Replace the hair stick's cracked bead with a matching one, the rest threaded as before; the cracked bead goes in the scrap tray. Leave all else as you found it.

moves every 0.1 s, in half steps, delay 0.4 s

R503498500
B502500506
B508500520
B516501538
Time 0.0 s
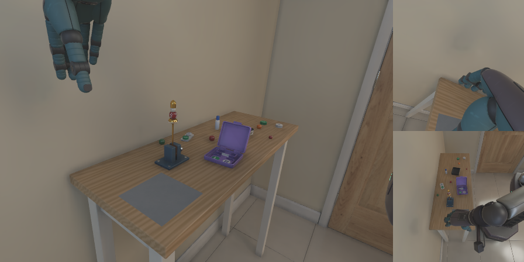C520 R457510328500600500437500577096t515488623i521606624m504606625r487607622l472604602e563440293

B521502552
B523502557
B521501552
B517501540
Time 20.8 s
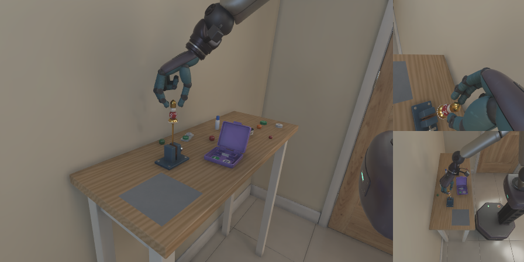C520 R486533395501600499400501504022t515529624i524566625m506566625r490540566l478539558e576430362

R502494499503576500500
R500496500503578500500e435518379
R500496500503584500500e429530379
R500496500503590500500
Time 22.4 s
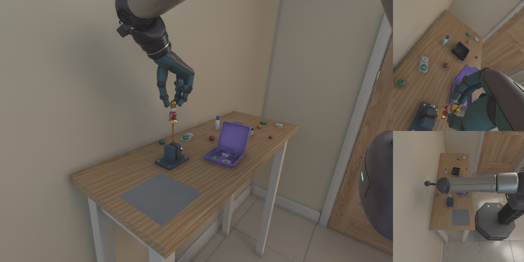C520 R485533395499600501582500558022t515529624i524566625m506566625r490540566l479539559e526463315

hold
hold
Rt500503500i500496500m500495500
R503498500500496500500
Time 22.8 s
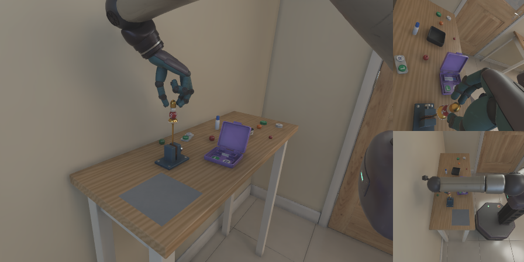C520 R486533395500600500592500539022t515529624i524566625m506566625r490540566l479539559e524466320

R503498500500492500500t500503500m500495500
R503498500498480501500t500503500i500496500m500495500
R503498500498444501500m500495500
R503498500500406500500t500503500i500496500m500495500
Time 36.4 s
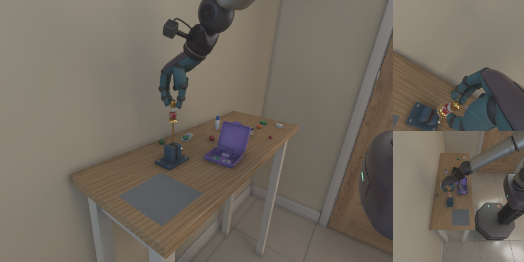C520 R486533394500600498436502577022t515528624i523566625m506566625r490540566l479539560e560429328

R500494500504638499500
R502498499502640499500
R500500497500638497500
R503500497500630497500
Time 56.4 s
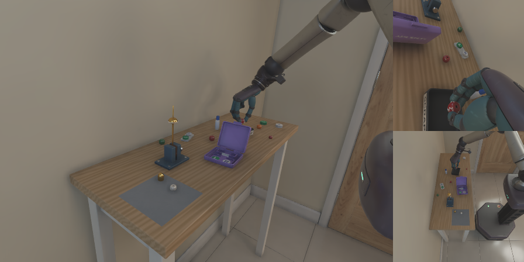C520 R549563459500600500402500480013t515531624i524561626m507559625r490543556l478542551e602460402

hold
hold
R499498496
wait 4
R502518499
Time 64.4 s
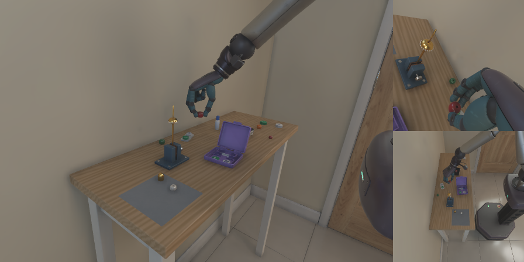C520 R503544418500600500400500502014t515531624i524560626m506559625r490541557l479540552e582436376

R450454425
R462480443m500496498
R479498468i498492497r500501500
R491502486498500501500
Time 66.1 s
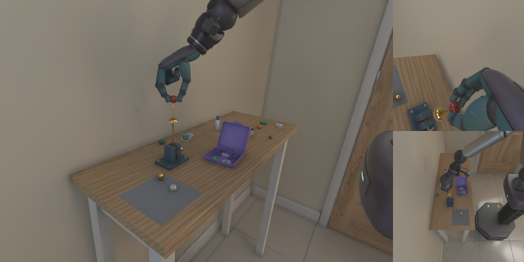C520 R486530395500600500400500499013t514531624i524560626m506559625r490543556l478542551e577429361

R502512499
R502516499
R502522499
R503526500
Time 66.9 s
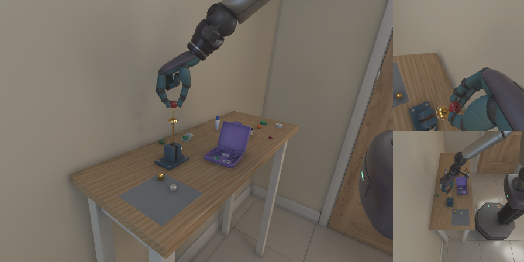C520 R486534395500600500400500499013t514531624i524560626m506559625r490543556l478542551e575431364

R503514500e490506501
Re493504501
hold
hold
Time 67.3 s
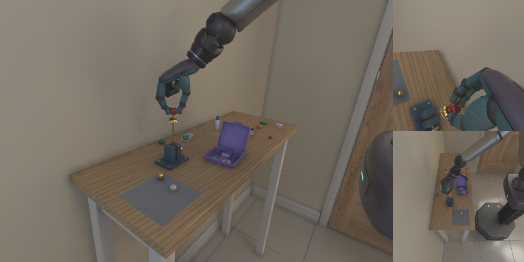C520 R486539395500600500400500499013t514531624i524560626m506559625r490543556l478542551e575432366

Rt501509497i499494498m500497499
Rt500503500i500498500m500499500
Rt500499500i500501500m500501500
R502496499t500497500i500503500m500503500
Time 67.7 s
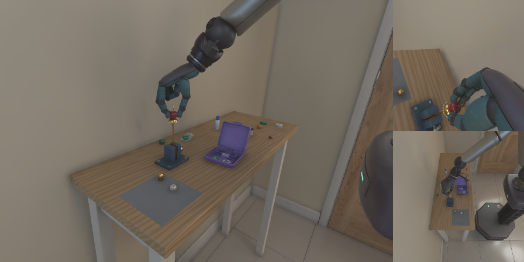C520 R486541395500600500400500499013t514531624i524560626m506559625r490543556l478542551e574433366

R502486499t500495500i500505500m500505500
R502472499t501492499i500510499m500510499r500498503l500499504
R503450500t501496500i499507499m500507500r500499503l500499503
R503436495r500498507l501498506
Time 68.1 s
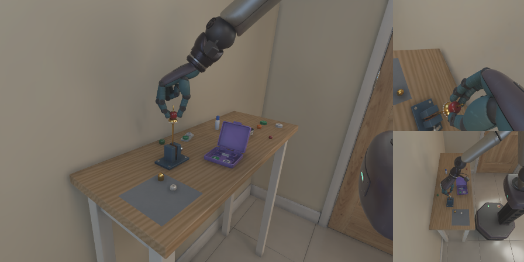C520 R486541395500600500400500499017t514529625i524562626m506561625r490543556l478542551e574433366

R506452476500496500500r500500504l500500503
R510484453500492500500i500499500r500499503l500500503
R511530433500486500500r500500502l500500502
R514564423500482500500r500500502
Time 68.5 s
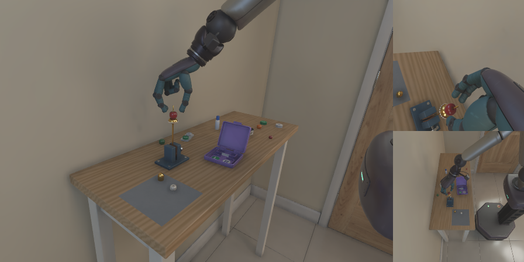C520 R486534395500600500400500499031t515524624i524570625m506569625r490542560l478540554e575430362

R514584420500478500500r500500502
R514590420500478500500r500500502l501500501
R513592419500478500500
R513592419500478500500r500499501
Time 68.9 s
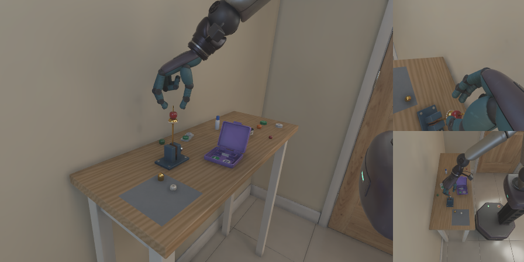C520 R487536385500600500400500492030t515524624i523569625m506569625r490541564l478540558e577429361

R514592420500480500500l500499501
R514590423500480500500
R511580441500486500500
R507564462
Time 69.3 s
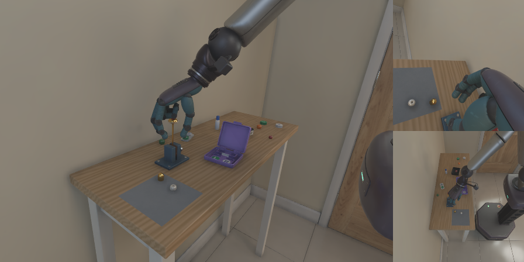C520 R489550374500600500402500481030t515524624i523569625m506569625r490541565l479540559e575433367

R506540482
hold
R503506497
hold
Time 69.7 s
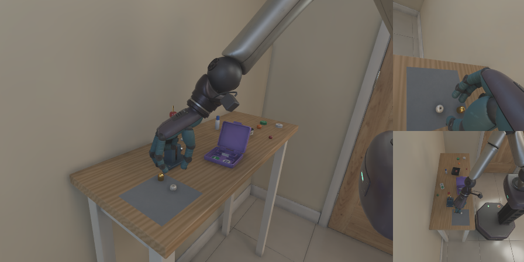C520 R490566361501600500404501471030t515524624i523569625m506569625r490540566l478539560e569444380

hold
hold
R502516499t500503499m500499499
R502532499t501507499i500498500m500497499r500500499l501501499
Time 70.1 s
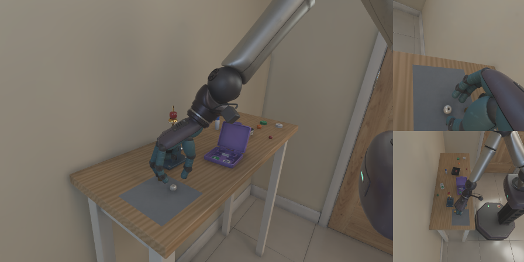C520 R491568360500600500404500471030t515524624i523569625m506569625r490540566l478539560e569447382

R501538502t500502500i500501500m500499500r500501500l501500500
R501532502t500504500i500498500m500498500r500500499l500500499
Rt499497501i500501501m500501501r500500501l500500501
Rt500503500i500498500m500499500r499500500l500501500
Rt500498500i500499500r500500501l500500501
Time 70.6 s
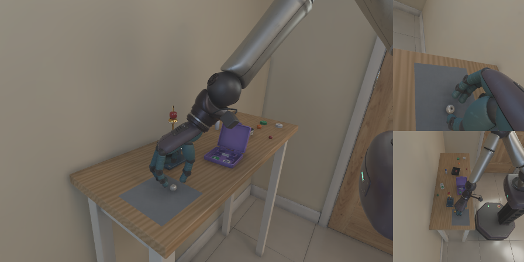C520 R490573360500600500404500471024t516529624i523568625m506567625r490540565l479539559e567451386

hold
hold
R503500500500498500500t500504500i500495500m500496500
Rt500504500
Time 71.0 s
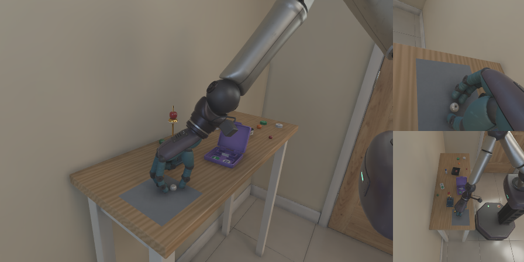C520 R490575360500600500404500471024t515528624i523567625m506567625r490540566l478539560e567453388

Ri500495500m500496500
R502500499t500503500i500495500m500496500
Rt500503500i500495500m500496500
Rt500503500i500495500m500496500
Rt500504500i500495500m500496500
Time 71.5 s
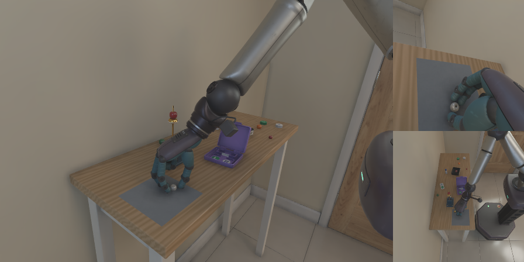C520 R491575361500600500405500470017t515531624i524563625m506563625r490540566l478539560e567453388

Ri500494500m500496500
Rt500499500i500494500m500495500
R503498500t500503499i499498499m500499499l500500499
R503486500t501509497i499497498m500498498r500500498l501500498
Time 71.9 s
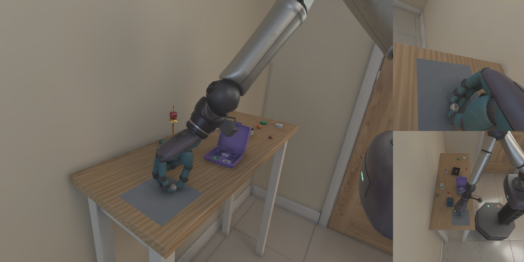C520 R490575360500600500405500470010t515533624i524558626m506559625r490540566l478539560e567453388

R501466502t501515496i499497498m500498498r500500497l501500497
R501434507t501513496i499496498m500497498
R500406513t501511497i499494498m500495498r500500497l501500497
R498388525r500500497e533412412
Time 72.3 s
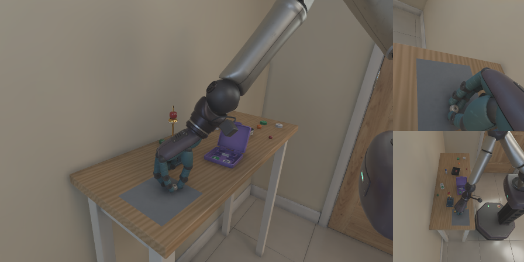C520 R490575360500600500405500470008t515532625i524555626m506557625r490540566l478539560e567453388

R497382539l501501498e536418409
R495384559r500500497l500500498e534436422
R494390573e531454440
R491400589r500500497l500500498e524472464
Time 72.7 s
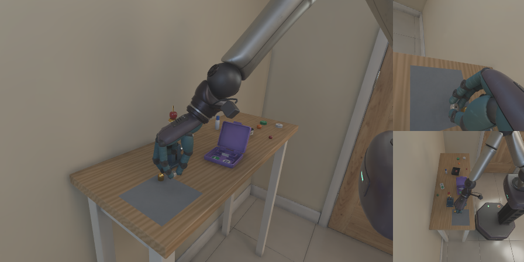C520 R490561363500600500405500470006t515536624i524556626m507558625r490540562l479539556e571441377

R490410597e516484481
R490416603
R491424601r499501498l500501499
R493450585
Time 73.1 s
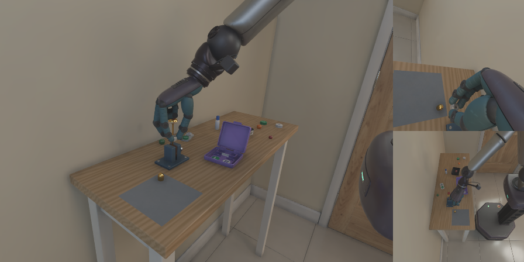C520 R489543374500600500405500470006t515535624i524556626m507557625r491540559l479539554e576432366

R496478564
R498498535r500502499l500501499
hold
R501500504
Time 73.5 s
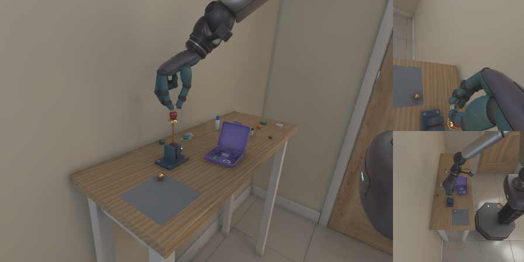C520 R487530391500600500405500470006t515535624i524556626m507557625r490540557l479540552e577431366

hold
hold
hold
R502502499
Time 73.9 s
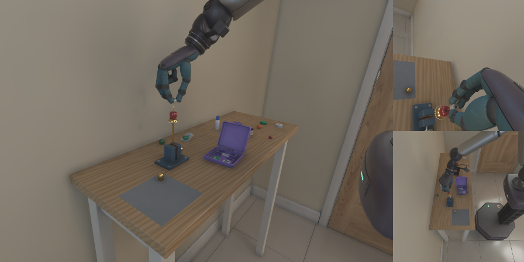C520 R486530395500600500405500470006t515535624i524556626m507557625r490542556l478541551e577433368

R500506500
R500510500
R500510500
R502510499
R502512499
R502518499t502511497r500501499
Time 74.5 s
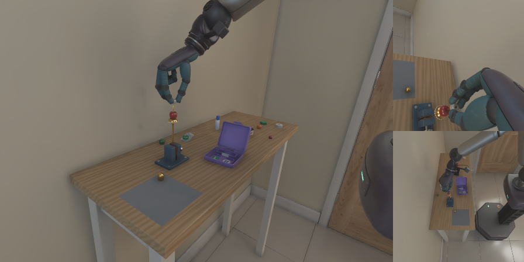C520 R486531395500600500405500470006t515535624i524556626m507557625r490542556l478541551e576433368

R503524500
R503522500
R503516500
hold
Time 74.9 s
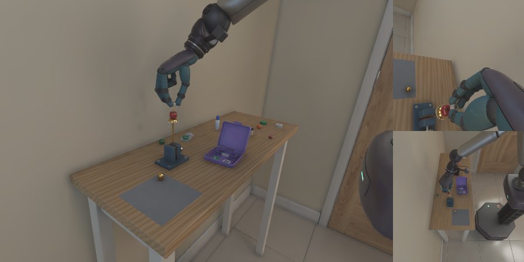C520 R486533395500600500405500470006t515535624i524556626m507557625r490542556l478541551e576434370

hold
hold
Rt501505498i499497499m500498499
Rt500501500i500499500m500499500
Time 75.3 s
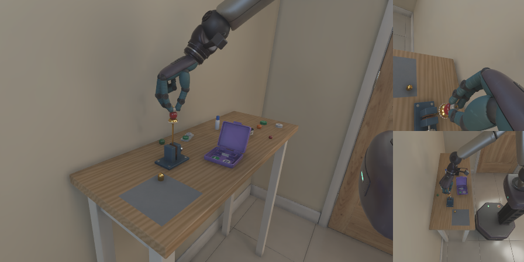C520 R486536395500600500405500470006t516535624i524556626m507557625r490543556l478541551e575435371

Rt500498500i500502500m500502500
R502498499t500496500i500504500m500504500
R503488497t500491500i501511500m500510500r500499502l500499501
R503474497t499491500i501513500m500511500r500497503l501497503
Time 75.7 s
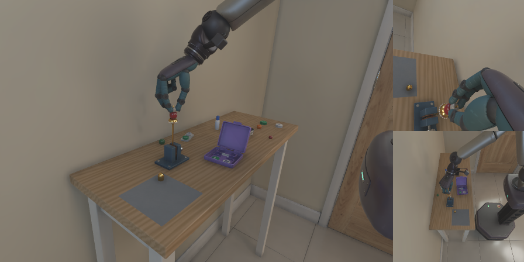C520 R486536395500600500405500470007t516535624i524556626m507558625r490543556l478541551e575435371

R502454493t499495500i499508499m500506500r500498506l501498505
R500450484i499502499r500499504
R496490467500494500500t500501500r500500503
R492542450500490500500r500500502l500501503
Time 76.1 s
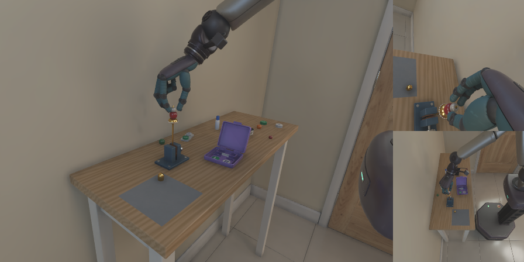C520 R486535395500600500405500470024t516527624i525566626m507566625r490542557l478540552e575435370

R490584438500486500500r500500502
R490600435498484501500r500500502l500500503
R491602434498484501500r500500502
R491602434501484502500r500500502
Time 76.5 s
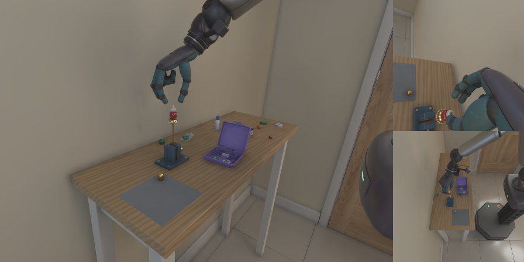C520 R485532391500600500405500468027t515526624i524568625m507568625r490540562l479539556e576433368

R491604434501484502500r500500502
R491600440501484502500
R494588453500488500500
R498570470e468546527
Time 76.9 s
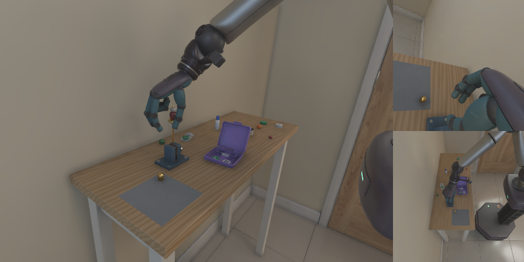C520 R483550380500600500409500459026t515526624i524568625m507568625r490540565l478539559e570440375

R501544486e479530515
Re489516509
hold
hold
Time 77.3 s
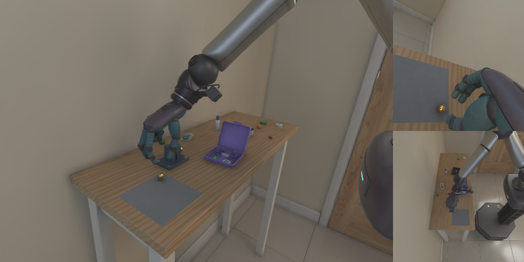C520 R481564372500600500412500453026t515526624i524568625m507568625r490540566l479539559e565447380

hold
R503516500
R503532500
R503538500
R500532500
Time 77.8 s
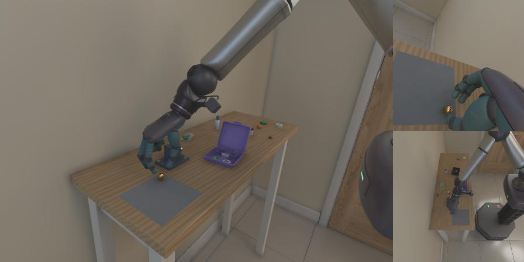C520 R481568371500600500412500452026t515526624i524568625m507568625r490540566l479539559e562450382

R502518499
R502508499
hold
hold
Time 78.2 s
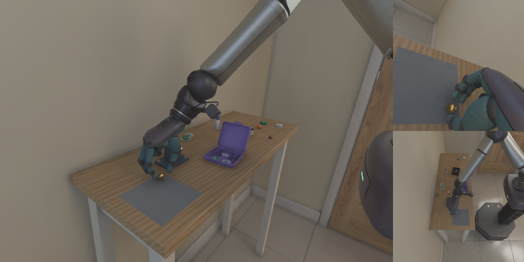C520 R481573371500600500412500452026t515526624i524568625m507568625r490540566l479539559e561455385

hold
R503498500500498500500t500505500i500496500m500496500
hold
Rt500505500m500496500
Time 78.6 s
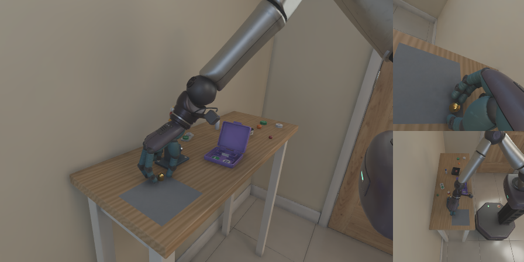C520 R481575371500600500412500452026t515526624i524568625m507568625r490540566l479539559e561455386

Rt500504500i499496500m500496500
Rt500504500m500496500
Rt500504500i500496500m500496500
Rt500504500i500496500m500496500
Rt499500500i500496500m500498500
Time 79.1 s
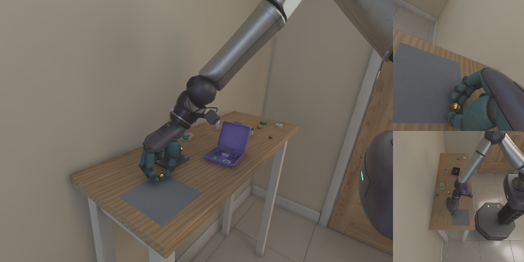C520 R481575371500600500413500452016t515532624i524564625m507563625r490540566l479539559e561455386

Rt500502499i499500500m500499500
R502498499t500507498i500499499m499498499
R502484499t501512496i499498499m499496498r500500497l500500498
R502466499500496500500t501513496i499495498m499495497l501500497
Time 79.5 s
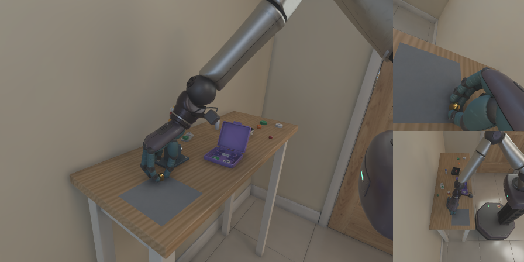C520 R481575371500600500413500451011t515534625i524560625m507560625r490540566l479539559e561455386

R503434500500480500500
R501408502500462500500t501510497i499494498r500500497l501501497e516456466
R501386502498442501500e514458467
R502376506500428500500r500500497l500500498
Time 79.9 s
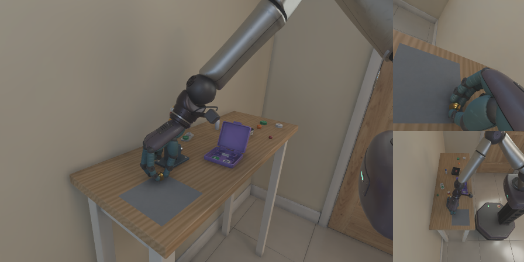C520 R481573371500600500413500451009t515536624i523561625m506560625r490540564l479539558e561454385

R506374516500418500500t500510497r500500497l500500498
R509376529500414500500
R513384552499414498500r500501497l500501498
R517398572499414498500
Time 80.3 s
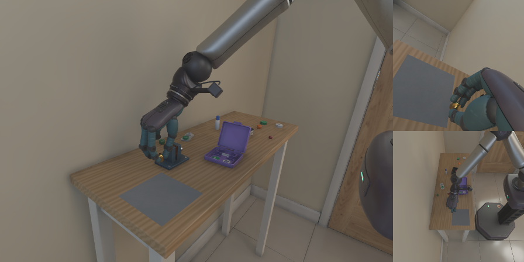C520 R481556371500600500430500428009t515536624i523560625m506559625r490540561l479540555e564447379

R519418594499416498500
R521440603499422498500r499501499l500501499
R519470591500440497500
R515498568502462499500
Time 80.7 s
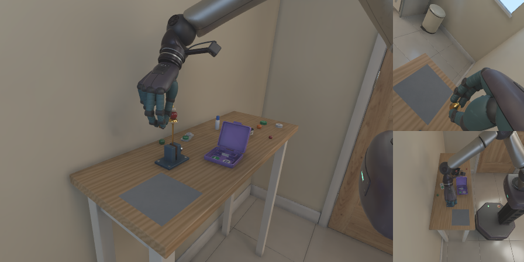C520 R482538376499600500467500406009t515536624i523560625m506560625r491541558l479540553e564447379

R511510538r500501499
hold
R504504505500498500500
R501500502
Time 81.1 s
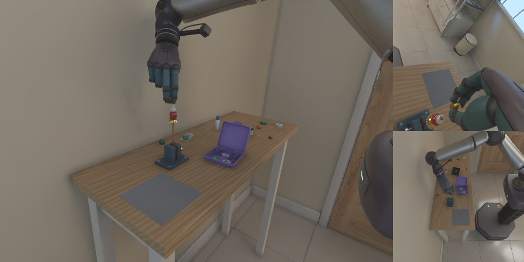C520 R485529392500600500508500400009t515536624i523560625m506560625r490542557l478541552e558455384

hold
hold
R503502500t501515495i499492498m500493498
R503504503t501518494i499491497m500491497
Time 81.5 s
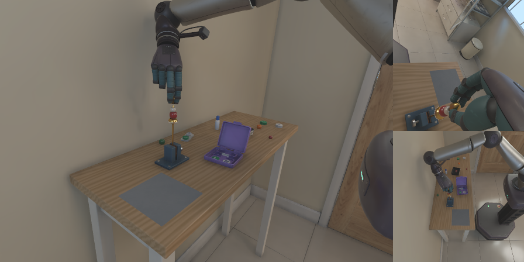C520 R486530395500600500513500401009t515536624i523560625m506560625r490542556l478542551e556459386

R503506503
R503506503i498490497m500491496
R503506500t501518493
hold
